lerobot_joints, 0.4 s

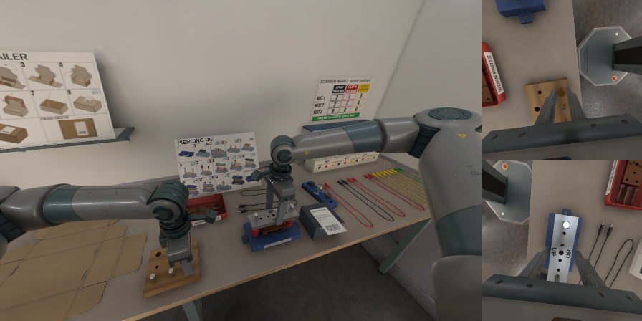R joints 112 47 -114 120 -81 76 -24, 518 -239 912, 0 0 -100, 100 6 0, 68. L joints 87 27 -90 129 87 -91 15, 434 68 865, 0 0 -100, -100 -5 0, 26. Torso joints 627. Base. Camera 144 -22 1377, 84 -20 -50, -24 -97 0
{"right_j1.pos": 112.2, "right_j2.pos": 47.0, "right_j3.pos": -114.1, "right_j4.pos": 120.4, "right_j5.pos": -80.8, "right_j6.pos": 76.2, "right_j7.pos": -24.3, "right_grip.pos": 53, "left_j1.pos": 87.5, "left_j2.pos": 26.9, "left_j3.pos": -90.1, "left_j4.pos": 128.7, "left_j5.pos": 87.3, "left_j6.pos": -90.5, "left_j7.pos": 14.9, "left_grip.pos": 20, "t1.pos": 626.8, "forward.pos": 0.0, "left.pos": 0.0, "turn_left.pos": 0.0}

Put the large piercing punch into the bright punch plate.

{"right_j1.pos": 117.4, "right_j2.pos": 52.3, "right_j3.pos": -114.5, "right_j4.pos": 113.8, "right_j5.pos": -76.3, "right_j6.pos": 81.4, "right_j7.pos": -20.3, "right_grip.pos": 59, "left_j1.pos": 87.3, "left_j2.pos": 26.9, "left_j3.pos": -90.2, "left_j4.pos": 128.6, "left_j5.pos": 87.1, "left_j6.pos": -90.5, "left_j7.pos": 14.8, "left_grip.pos": 0, "t1.pos": 626.9, "forward.pos": -0.1, "left.pos": 0.1, "turn_left.pos": 0.0}
